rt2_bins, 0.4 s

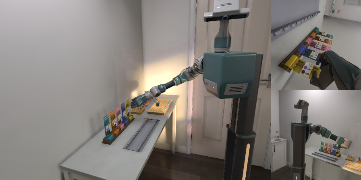R 518 -449 137, 74 -49 -47, 52 85 -6, 11, tips 17 28 106, 17 65 108, 6 43 71, -10 41 63, -22 39 58. Base. Camera 523 851 625, -3 -96 -26, -100 4 -5

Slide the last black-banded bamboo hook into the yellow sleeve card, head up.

0 100 133 106 156 204 114 224 128 128 128 128 128 128 128 128 130 128 128 129 129 128 129 128 128 128
